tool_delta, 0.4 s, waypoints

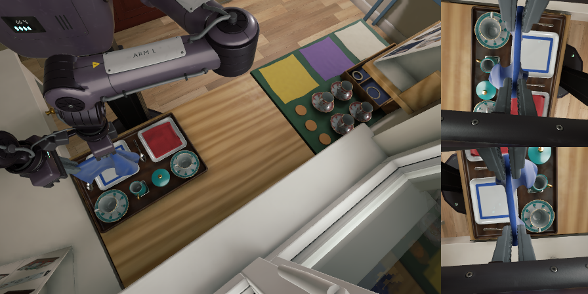R -336 600 149, 16 98 11, 56 0 -83, 8. L -265 600 197, -16 98 -11, -55 0 83, 8. Base. Camera 886, 11 93 35, 99 -12 0

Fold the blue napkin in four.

R498500500500500500496 L501500500500500500497 B496531520
